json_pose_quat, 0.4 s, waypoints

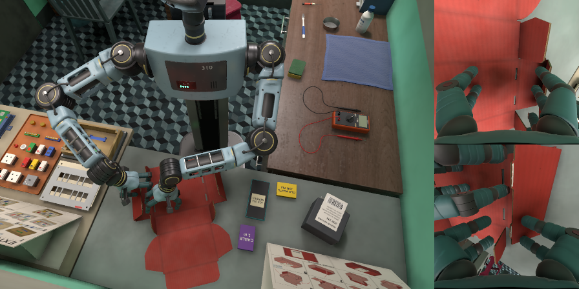R 413 -215 848, -8 33 -94, 24 -91 -34, 40, tips 19 -29 113, 19 28 112, -19 29 113, -19 -28 113. L 470 -140 838, 21 -29 -93, 23 -91 34, 92, tips 19 54 131, 19 -54 131, -19 -54 131, -19 54 131. Base. Camera 748 104 1834, -47 -4 -88, -3 100 -3
{"right": {"position": [0.413, -0.215, 0.848], "rotation": [0.172, -0.977, -0.124, 0.018], "gripper": 0.040, "thumb": [0.019, -0.029, 0.113], "index": [0.019, 0.028, 0.112], "middle": [-0.019, 0.029, 0.113], "ring": [-0.019, -0.028, 0.113]}, "left": {"position": [0.470, -0.140, 0.838], "rotation": [0.163, 0.974, 0.134, 0.088], "gripper": 0.092, "thumb": [0.019, 0.054, 0.131], "index": [0.019, -0.054, 0.131], "middle": [-0.019, -0.054, 0.131], "ring": [-0.019, 0.054, 0.131]}, "base": [0.000, 0.000, 0.000]}

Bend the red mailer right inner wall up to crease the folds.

{"right": {"position": [0.415, -0.225, 0.856], "rotation": [0.168, -0.978, -0.123, 0.019], "gripper": 0.041, "thumb": [0.019, -0.028, 0.113], "index": [0.019, 0.028, 0.113], "middle": [-0.019, 0.028, 0.113], "ring": [-0.019, -0.029, 0.113]}, "left": {"position": [0.470, -0.140, 0.834], "rotation": [0.211, 0.963, 0.139, 0.092], "middle": [-0.019, -0.047, 0.133]}}
